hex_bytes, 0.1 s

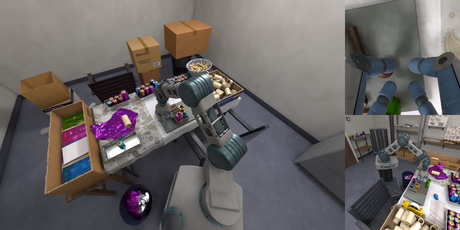R -63 714 493, 1 100 0, -90 1 43, 34, tips 0 -26 157, 26 0 158, 0 27 158, -27 0 158. Base. Head 19 54. Camera 766, 0 81 59, 100 0 0

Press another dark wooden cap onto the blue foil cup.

800800800800800800C61800800800800800800800800800800800800800800800800800
